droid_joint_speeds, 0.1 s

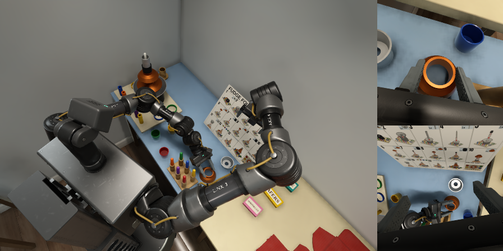R joints 131 33 -124 85 -68 33 144, 605 -299 1089, 17 16 -97, -3 -98 -17, 110. L joints 76 -8 -106 77 -29 7 -111, 420 -244 786, -19 -72 -67, -97 26 0, 52. Torso joints 663. Base. Camera -6 -375 1867, 46 30 -83, 60 -80 4

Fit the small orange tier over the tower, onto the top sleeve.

[0.00, 0.00, 0.00, 0.01, 0.00, 0.00, 0.00, 0.00, 0.11, 0.03, 0.08, 0.13, -0.07, -0.02, 0.11, 0.60, 0.001, 0.000, 0.000, 0.00]
